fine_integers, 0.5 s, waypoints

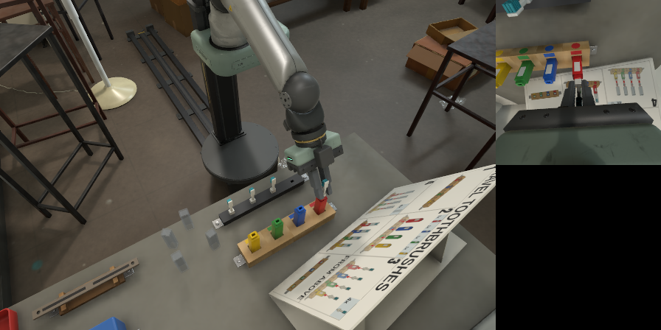R 754 -148 109, 51 0 -86, 0 100 0, 12. Camera 1018 -453 688, -56 27 -78, 50 87 -6
75369,-14794,10880,-7,26114,-52,1188

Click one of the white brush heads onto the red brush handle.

75376,-14801,11170,-1,26161,-42,0
